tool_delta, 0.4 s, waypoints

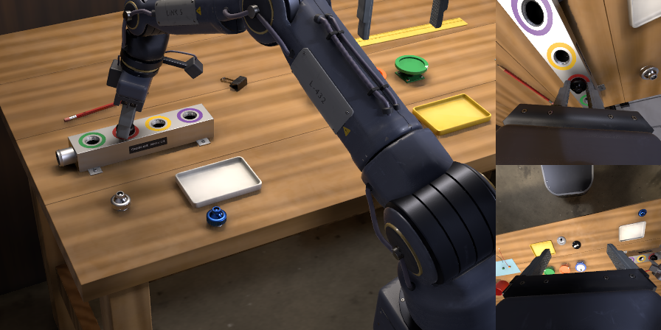R 240 586 1100, 0 100 0, -94 0 -33, 110. L -192 820 1161, -25 97 2, -9 0 -100, 31. Camera 876, 1 61 79, 100 -2 0

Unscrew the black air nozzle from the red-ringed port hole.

R501500500500500500500 L499500500482500433495
